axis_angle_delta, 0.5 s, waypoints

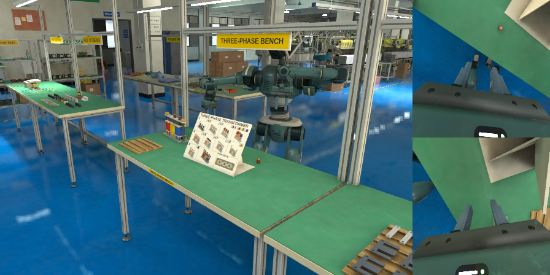R 432 -334 1012, -1 0 -100, 92 -40 -1, 41. L 421 123 1124, 0 0 -100, 0 -100 0, 43. Base. Camera 2178 600 1506, -83 -46 -30, -48 88 0

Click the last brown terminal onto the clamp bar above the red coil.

right position: 4.7 18.1 -5.6; rotation: 0.01 -0.02 1.00 18.3
left position: 0.0 0.0 0.0
base: 0.0 0.0 0.0
